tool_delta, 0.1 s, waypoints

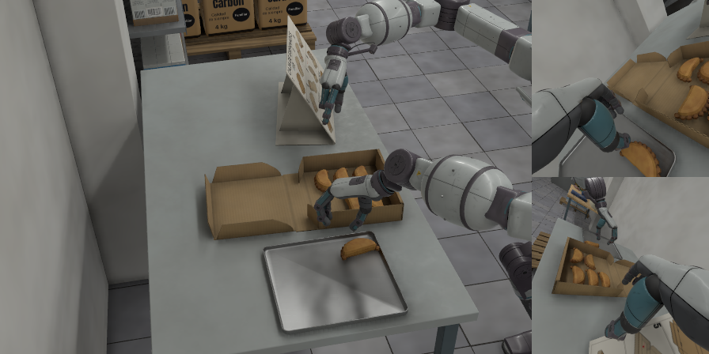R 152 1052 1724, -9 97 -21, -38 -23 -90, 67, tips 21 -1 153, 22 118 154, 9 54 93. L 141 1103 1285, -18 98 2, 93 18 -32, 47, tips 21 -24 153, 30 -92 155, 6 -91 155. Base. Camera 1195, -3 60 80, 100 5 0

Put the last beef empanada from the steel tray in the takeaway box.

R501501500500500501501t501499500i500500500m500500500 L499509495495504528494t500499500i500502500m500501500 B500500500
